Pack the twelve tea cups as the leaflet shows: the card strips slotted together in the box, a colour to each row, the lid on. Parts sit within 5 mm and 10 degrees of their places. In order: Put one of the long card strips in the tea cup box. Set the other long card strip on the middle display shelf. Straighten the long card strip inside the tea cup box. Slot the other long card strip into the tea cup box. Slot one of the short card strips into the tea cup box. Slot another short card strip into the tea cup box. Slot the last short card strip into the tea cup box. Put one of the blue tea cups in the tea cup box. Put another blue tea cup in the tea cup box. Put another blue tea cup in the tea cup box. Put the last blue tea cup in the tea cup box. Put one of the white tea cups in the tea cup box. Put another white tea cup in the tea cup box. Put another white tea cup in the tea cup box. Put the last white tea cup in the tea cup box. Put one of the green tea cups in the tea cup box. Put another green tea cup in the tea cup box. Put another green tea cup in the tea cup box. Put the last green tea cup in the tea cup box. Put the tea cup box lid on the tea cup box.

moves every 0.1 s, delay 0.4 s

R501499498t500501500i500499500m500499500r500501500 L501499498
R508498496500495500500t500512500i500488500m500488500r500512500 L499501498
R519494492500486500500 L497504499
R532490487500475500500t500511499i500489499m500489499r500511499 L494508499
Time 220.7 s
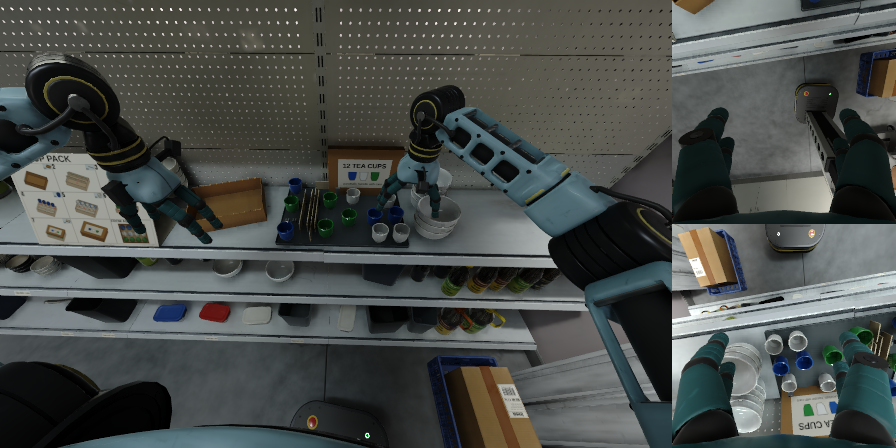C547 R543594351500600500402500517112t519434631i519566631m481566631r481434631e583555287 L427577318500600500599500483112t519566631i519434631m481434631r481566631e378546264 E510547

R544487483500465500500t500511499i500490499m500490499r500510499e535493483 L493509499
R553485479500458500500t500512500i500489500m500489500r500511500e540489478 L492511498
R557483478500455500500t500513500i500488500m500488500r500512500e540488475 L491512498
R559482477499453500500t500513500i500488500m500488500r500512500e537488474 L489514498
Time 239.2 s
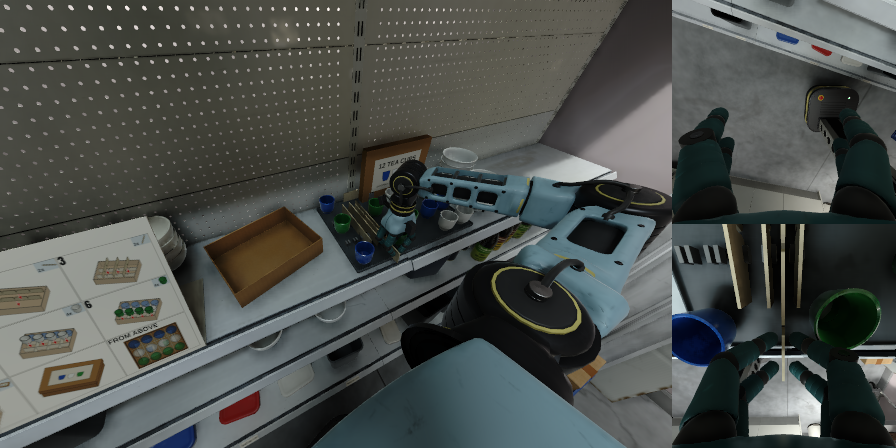C543 R540623355501600497590500543008t519488631i519512631m481513631r481488632e598555309 L370605208500600500574500567112t519566631i519434631m481434631r481566631e406563142 E458543

Rt500503498i500494497m500495498r500505498
Rt500507496i500487493m500489494r500510494
Rt500511495i500483491m500484491r500516491
hold
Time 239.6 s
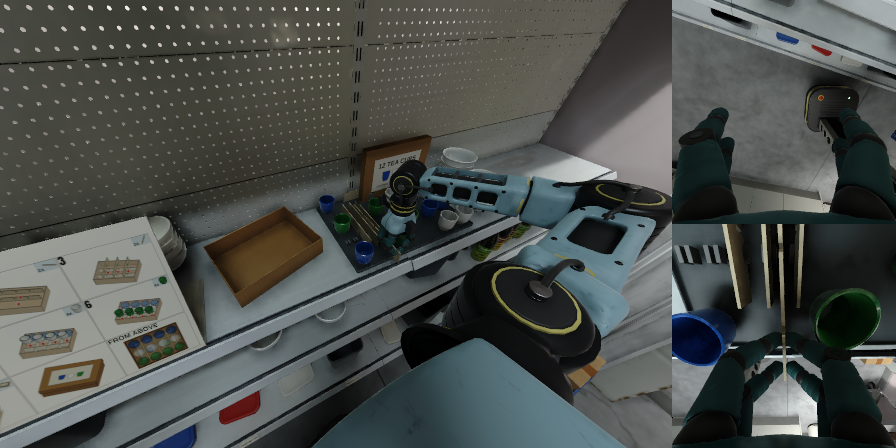C543 R540623355501600497590500543000t519492632i519508632m481509631r481493632e598555309 L370605208500600500574500567112t519566631i519434631m481434631r481566631e406563142 E458543

Rm500486493r500515492
hold
R501497499
R501489499
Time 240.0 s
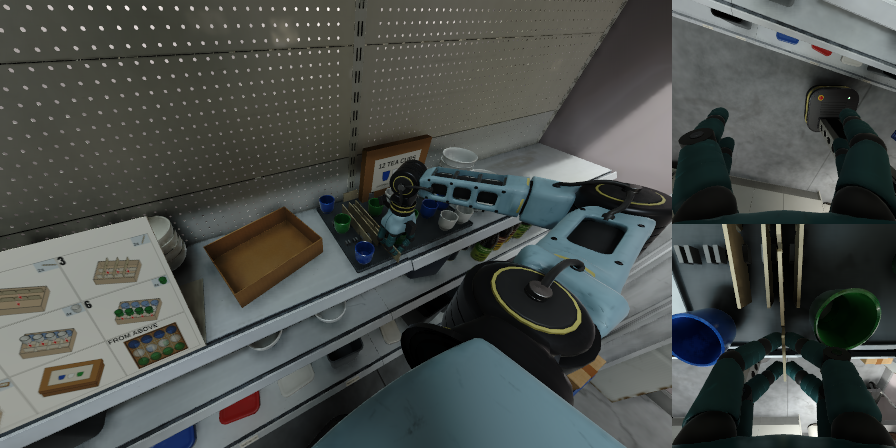C543 R540623355501600497590500543000t519493631i519507631m481508630r481494631e598555309 L370605208500600500574500567112t519566631i519434631m481434631r481566631e406563142 E458543

R500478499
R500465499
R497454499500502500500
R489446499499507500500
R477444498499513499500
R460452497499518499500
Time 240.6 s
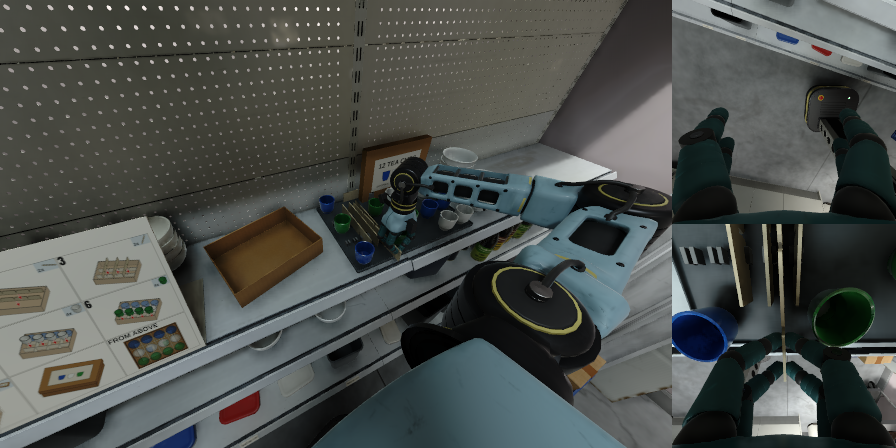C543 R540620355501600497590500543000t519493631i519507631m481508631r481494631e599555308 L370605208500600500574500567112t519566631i519434631m481434631r481566631e406563142 E458543

R445465495499521499500
R434480494499522500500
R429490493499522500500
R427496493499522501500e450493541 Le500501500
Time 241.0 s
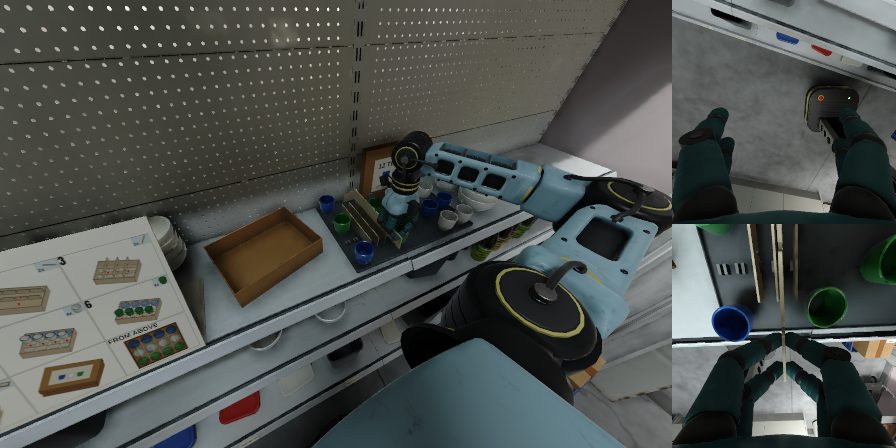C543 R537605355501600497593500538000t519493630i519507631m481508631r481494631e597555310 L370605208500600500574500567112t519566631i519434631m481434631r481566631e406563143 E458543

R427498492499522501500
R427499492500522501500
R427500492500523501500
R427500493500523501500
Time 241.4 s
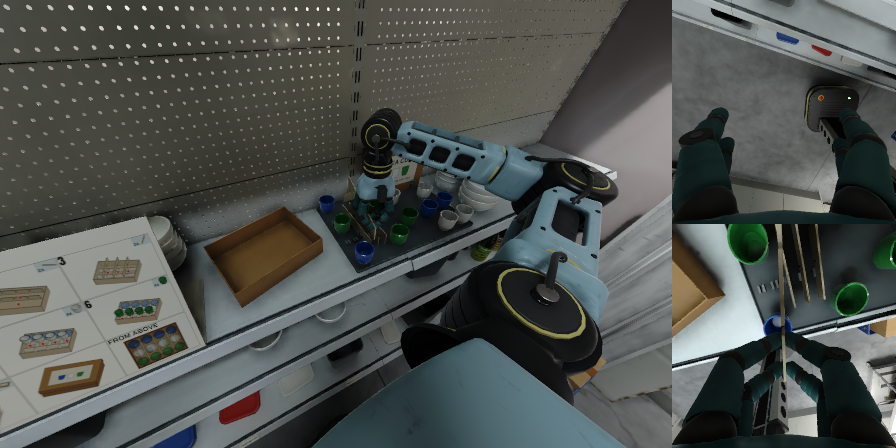C543 R522596354501600496598499519000t519493630i519507631m481508631r481494631e586554323 L370605208500600500574500567112t519566631i519434631m481434631r481566631e406563142 E458543

R427500493500523501500
R427500493500522501500e436494514
R427500492500522502500e434493509 Le499497501
R427500492500522502500
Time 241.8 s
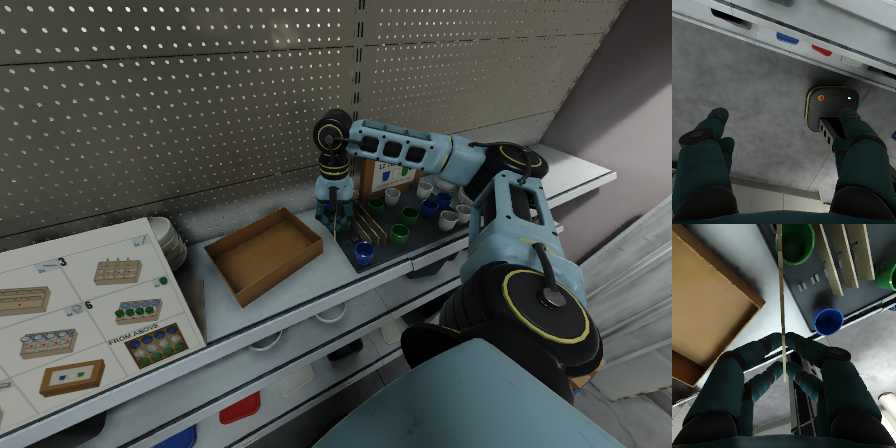C543 R496596351500600495600499492000t519493630i519507631m481508631r481494631e569552334 L370605208500600500574500567112t519566631i519434631m481434631r481566631e407564142 E458543

R427499493500522502500
R427500493500522501500
R428500493500523501500
R428501493500522502500
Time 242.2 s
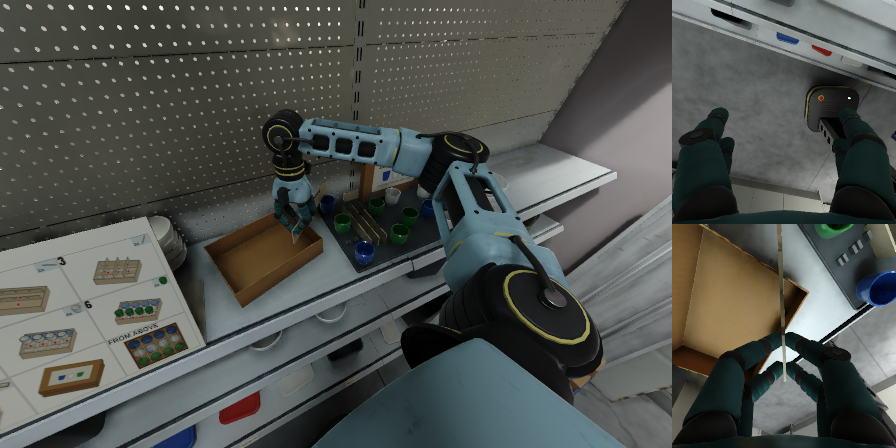C543 R473596349499600494595499468000t519493630i519507631m481508631r481494631e548550339 L370605208500600500574500567112t519566631i519434631m481434631r481566631e407564142 E458543

R431502493500521502500
R438505494501519502500
R449509495501515502500
R466514497501510502500
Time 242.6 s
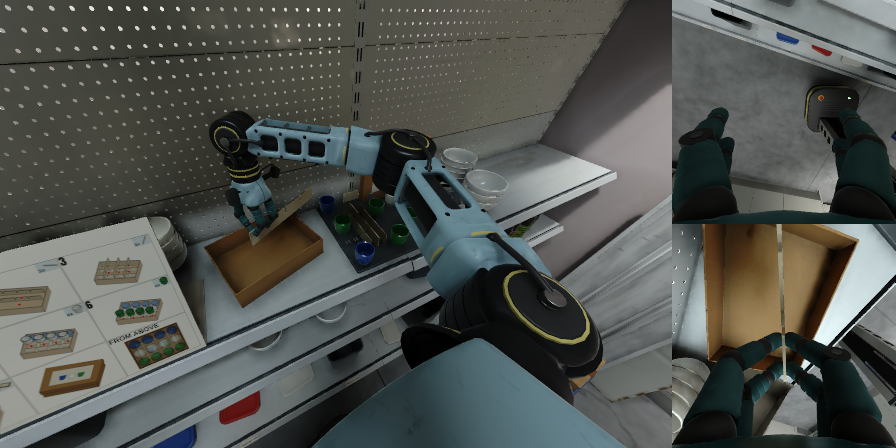C543 R450596347498600493584498446000t519493630i519507631m481508631r481494631e526549338 L370605208500600500574500567112t519566631i519434631m481434631r481566631e407564142 E458543

R481516499
R493513501
hold
hold
